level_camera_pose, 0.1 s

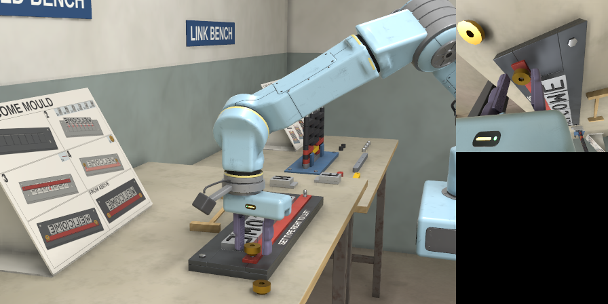R 24 336 936, -1 100 0, -87 0 49, 38. Camera 383, 0 19 98, 100 0 0
R506584484499600500413500549038

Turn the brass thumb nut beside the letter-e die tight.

R506584482500600499400500503038
